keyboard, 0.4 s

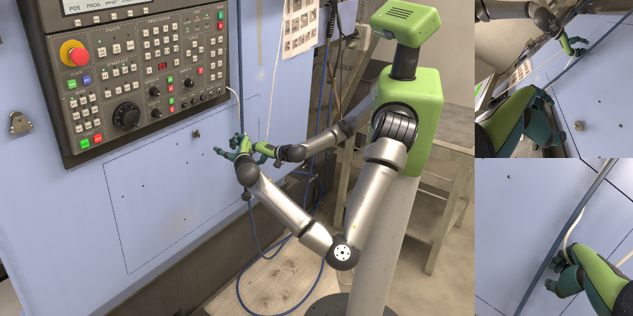R 45 857 1403, -52 79 32, -65 -61 45, 20, tips 15 29 125, 21 65 125, 4 64 125, -12 65 122, -27 67 109. L -51 637 1146, -75 0 66, -66 0 -75, 39, tips 15 -9 124, 15 -84 125, 7 -43 74, -10 -41 66, -22 -40 59. Camera 1069, -1 51 86, 100 1 0

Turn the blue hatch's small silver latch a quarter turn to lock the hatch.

R> x1
